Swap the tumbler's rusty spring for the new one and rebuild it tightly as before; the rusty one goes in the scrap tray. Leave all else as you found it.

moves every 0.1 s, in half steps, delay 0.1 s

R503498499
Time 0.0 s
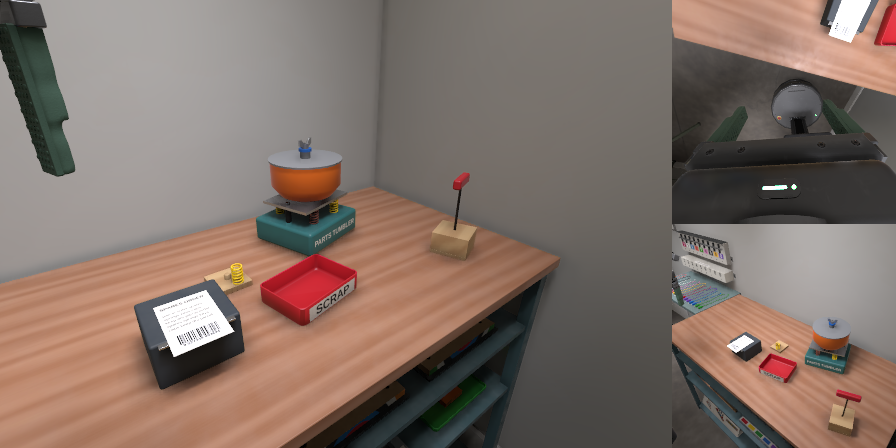C525 R451516287500600500556500583110e531425251

B501496500
B504487500
R502500504 B508475500
B511463500
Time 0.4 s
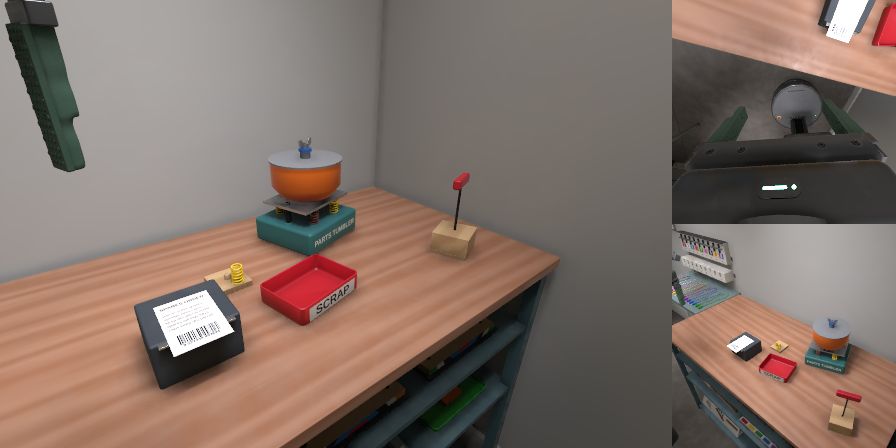C525 R452515289500600500556500583110e532425254

B514453500
B516447500
B517443500
B517442500
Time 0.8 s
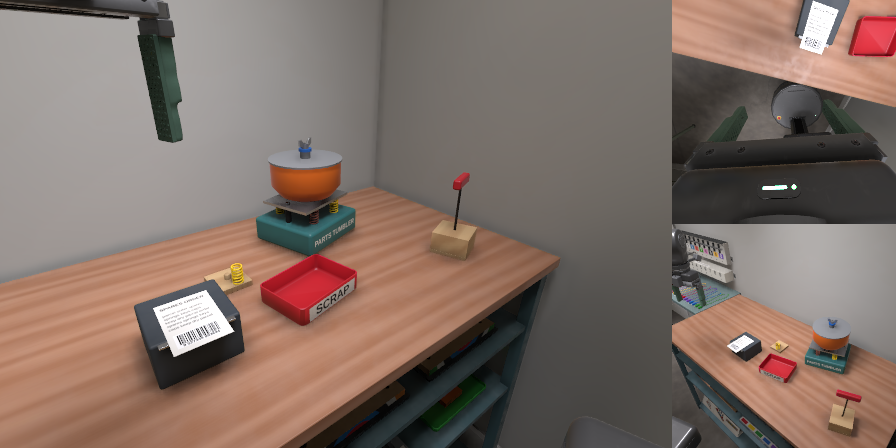C525 R460516315500600500556500583110e540425280

B517443500
B516447500
B514455501
B511465501
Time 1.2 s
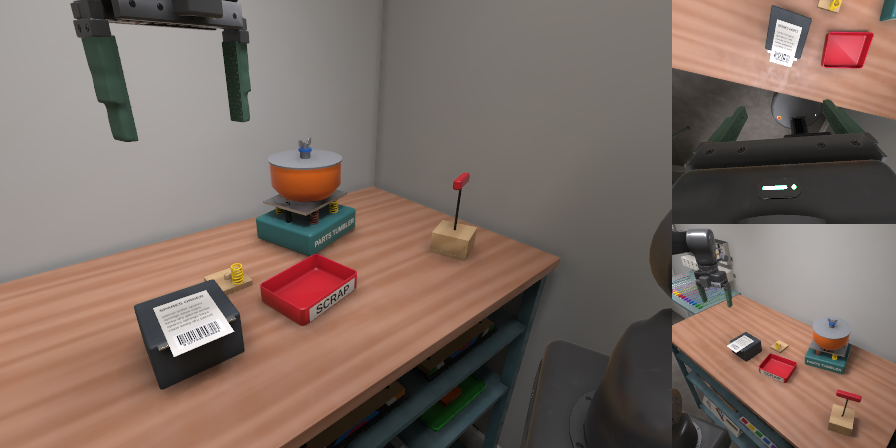C525 R468516339500600500556500583110e547425303

B507476500
B504487500
hold
hold
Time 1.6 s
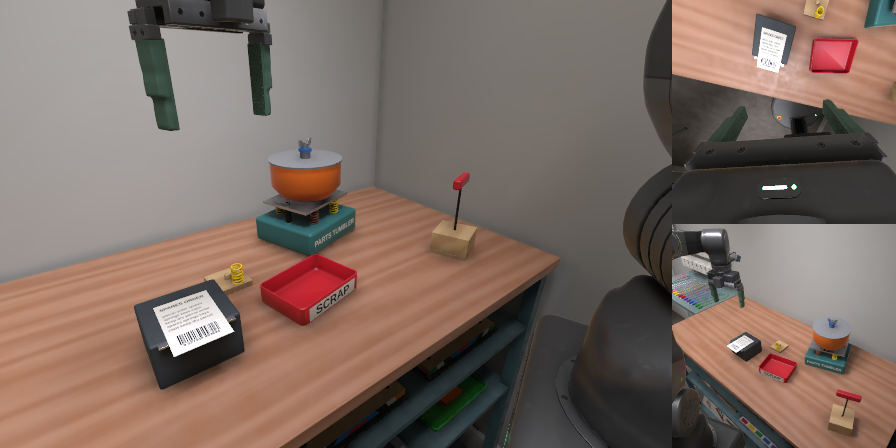C525 R470516346500600500555500583110e549425310

hold
hold
hold
hold
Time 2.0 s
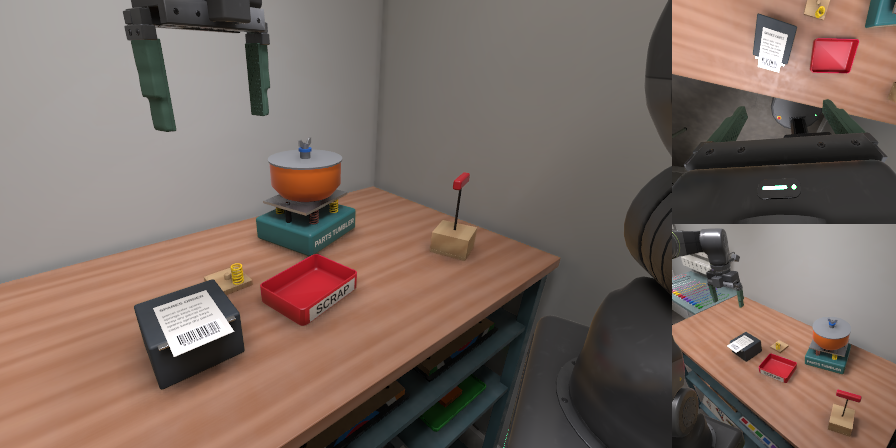C525 R469516345500600500555500583110e549425310

hold
R505500531500512500460
R512500564500526500460
R514500589500536500460
R515500598500542500460
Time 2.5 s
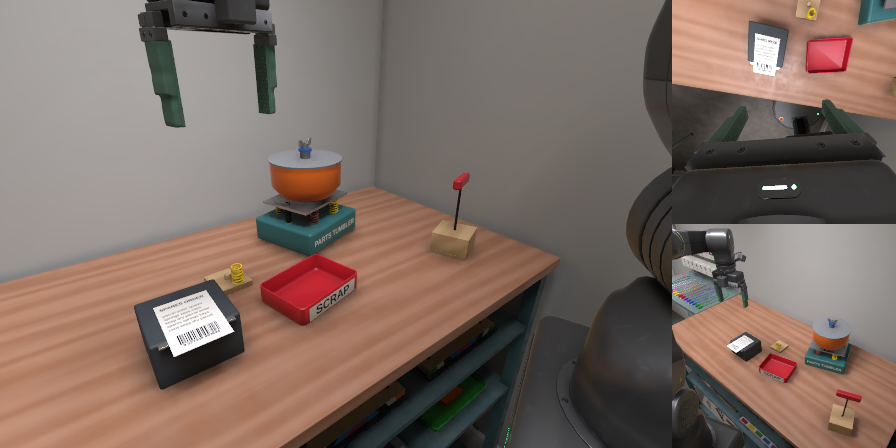C525 R471516354500600500566500575087e546426314

R515502603500544500468
R515504603502544501500
R517504604502544501500
R518506602500542500500
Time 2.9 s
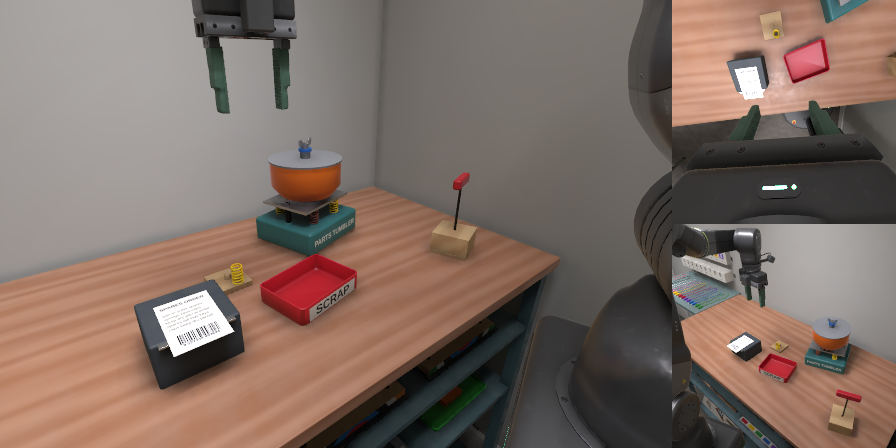C525 R474516377500600500587500549058e541429323

R516508601500542500500
R515508603503544499500
R516508601503544499500
R516510601500542500500
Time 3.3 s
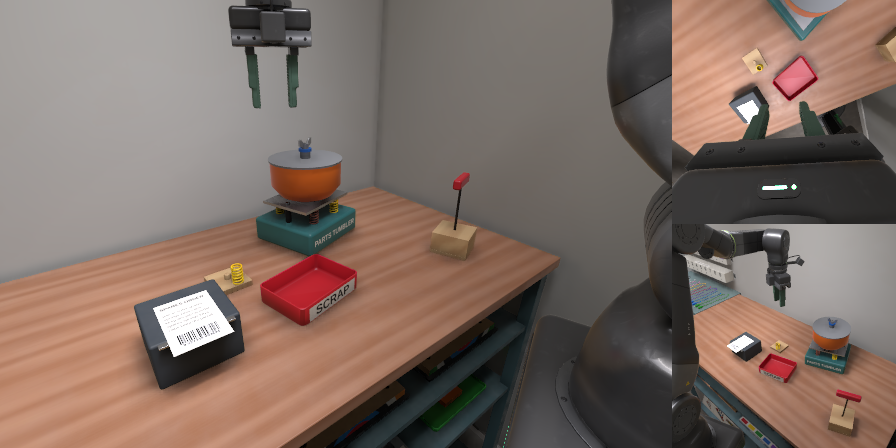C525 R477518401500600500599500517044e535434336

R516512601500542500500
R517514599502544501500
R515516598502544501500
R515520598503542499500
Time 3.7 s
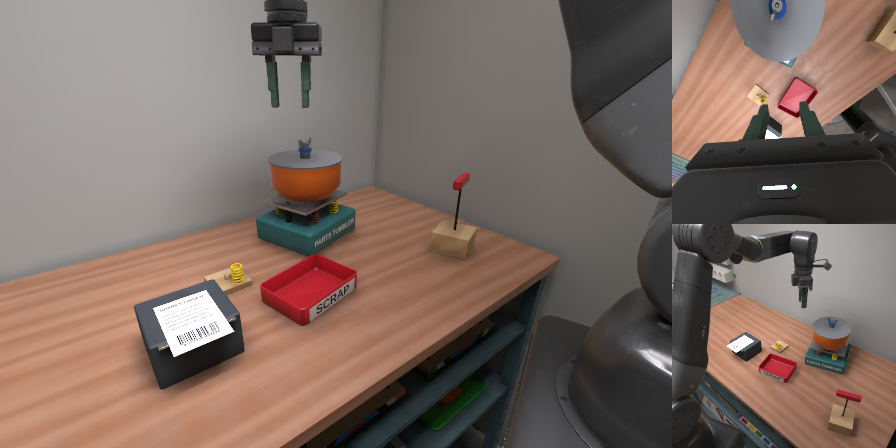C525 R480521421500600499599500488044e531440347

R513526597503542499500
R514530593500542500500
R512538576500538500500
R510542552502530501500
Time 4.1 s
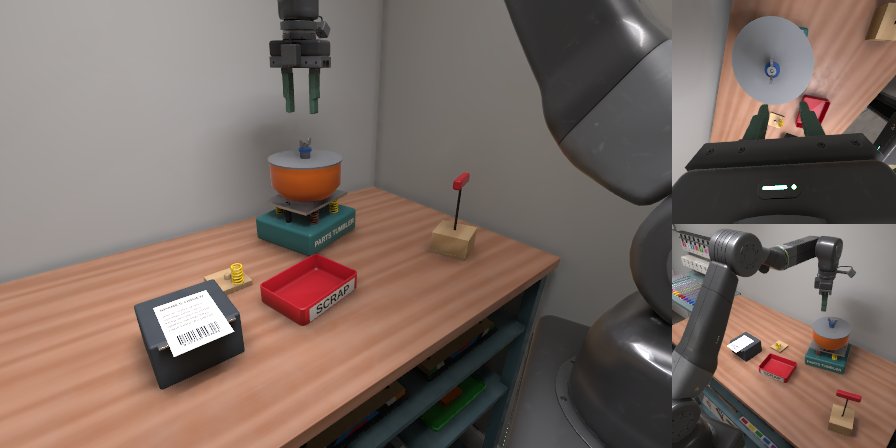C525 R483528445500600499588499453044e526456366

R505524524502516501500
hold
R499498497
hold
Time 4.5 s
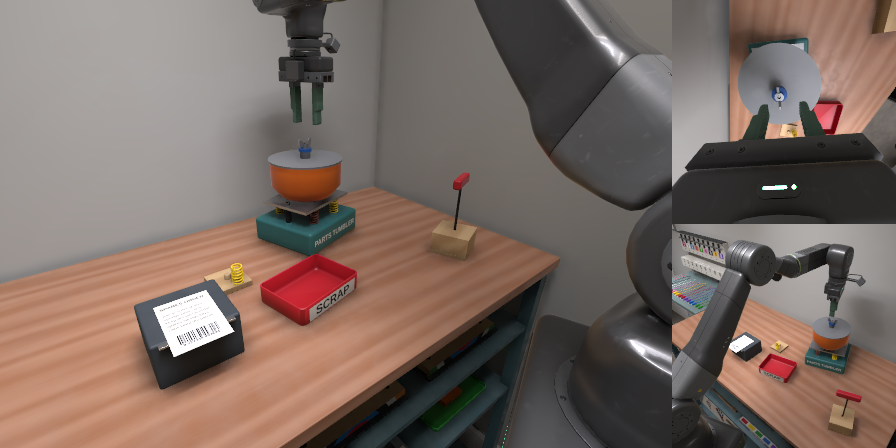C525 R484533450500600499583500444044e525458369

R499504497
R495524501
R489546507
R490558506
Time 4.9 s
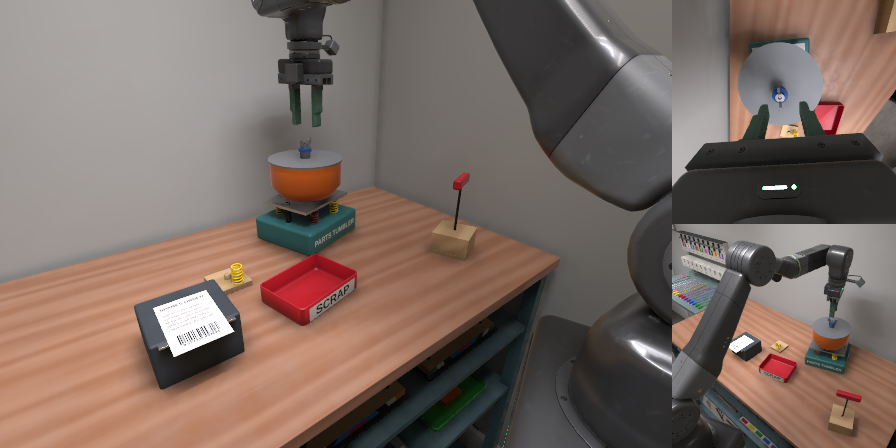C525 R483535451500600500583500444044e524459370

R498556499502502501500
R502532497
R502508497
hold
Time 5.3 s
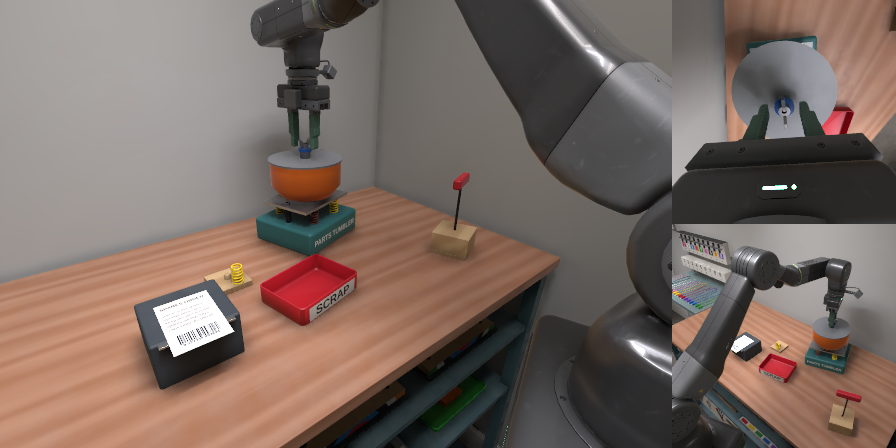C525 R482546452500600500582500443044e523463372

R499498497500500500460
R499498497500500500460
R502498497500500500460
R502498497500500500471
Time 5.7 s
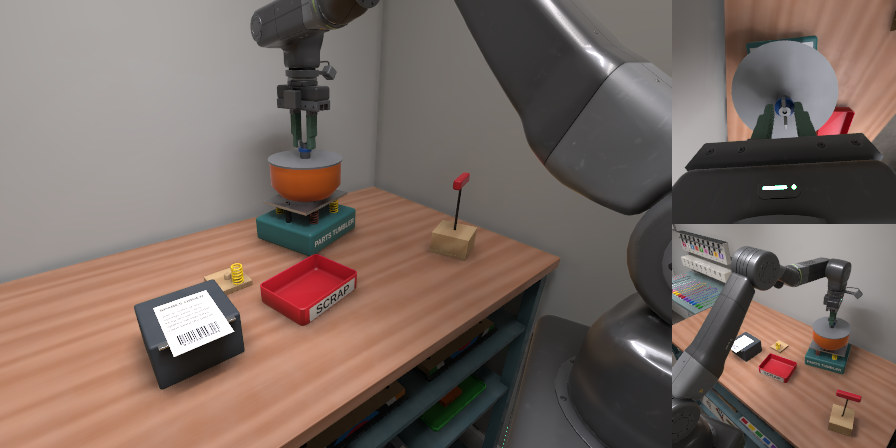C525 R482547452500600500582500443019e522463372

hold
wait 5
R501498498500454500500
R501498498500410500500
R501498498500394500500
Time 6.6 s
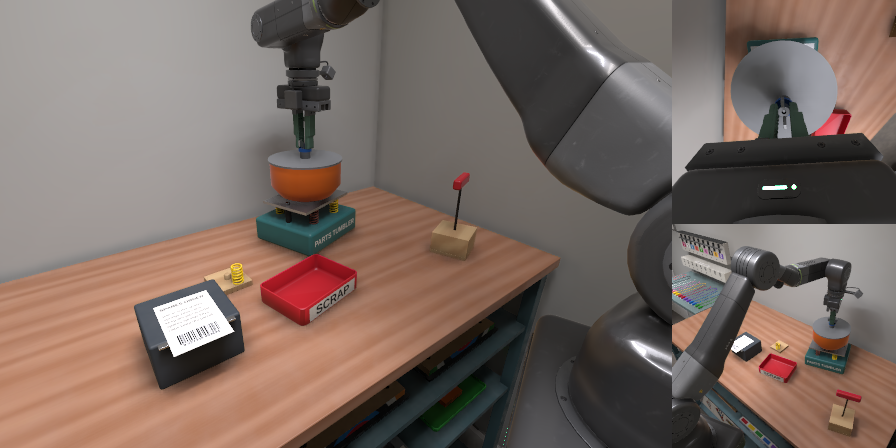C525 R482547452500600500589500455016e522463372

R499498497500392500500
R499498497500394500500
R498498499500400500529
R498498499500438500500
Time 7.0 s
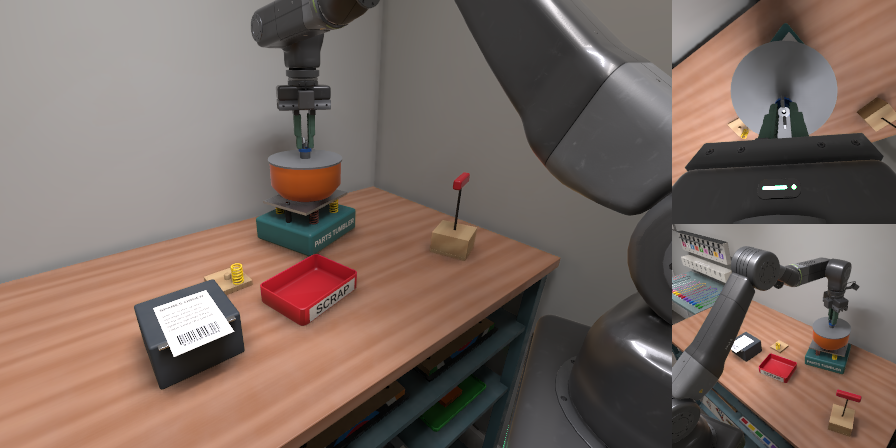C525 R482547452500600500591500542016e522463372

R498498499502478501500
hold
hold
R502498497
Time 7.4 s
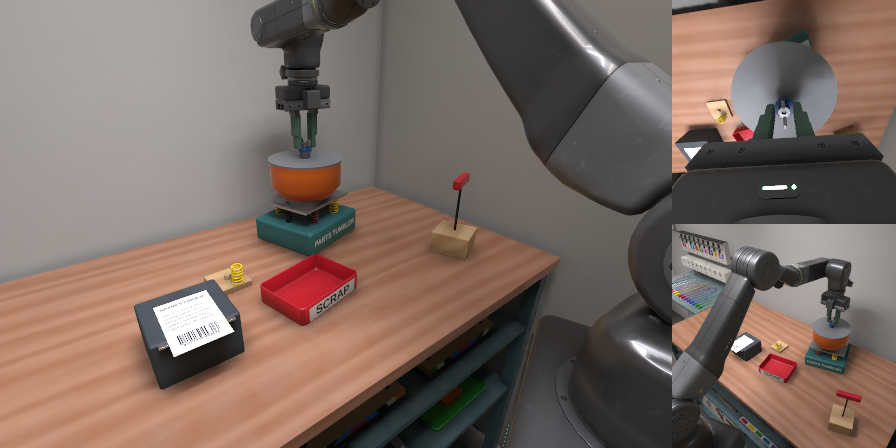C525 R482547452500600500581500558037e522463372

R499496497500502500500
R478496506500510500500
R455498514500518500500
R450500503500522500500
